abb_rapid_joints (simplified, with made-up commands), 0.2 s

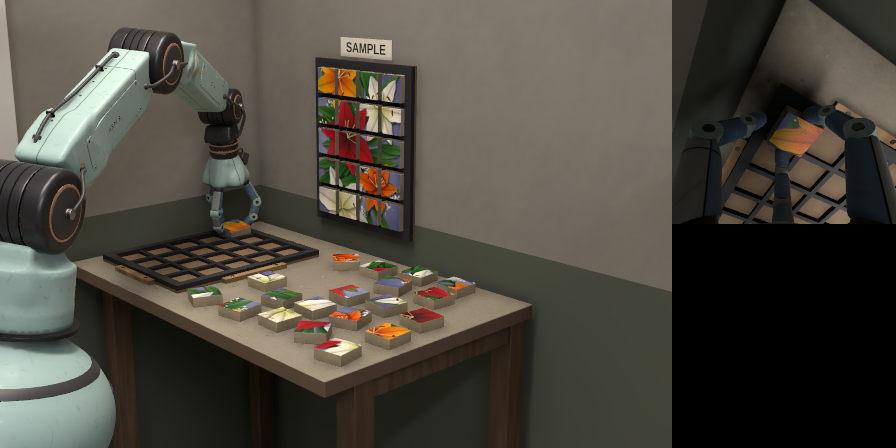R joints -32 49 59 -6 57 125, 553 364 31, 10 7 -99, 0 -100 -7, 50, tips 0 -31 145, 32 15 146, -30 14 146. Torso joints 208. Base. Camera -569 -1231 542, 64 72 -26, 75 -67 -1
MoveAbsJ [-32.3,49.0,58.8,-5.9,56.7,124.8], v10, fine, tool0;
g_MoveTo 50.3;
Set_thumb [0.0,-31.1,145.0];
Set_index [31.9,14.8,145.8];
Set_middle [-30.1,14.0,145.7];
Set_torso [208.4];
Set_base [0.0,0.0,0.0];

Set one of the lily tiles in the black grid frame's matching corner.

MoveAbsJ [-32.6,50.3,56.2,-6.6,59.5,125.2], v60, fine, tool0;
g_MoveTo 54.6;
Set_thumb [0.0,-38.1,146.1];
Set_index [32.9,18.8,145.8];
Set_middle [-32.1,19.0,145.7];
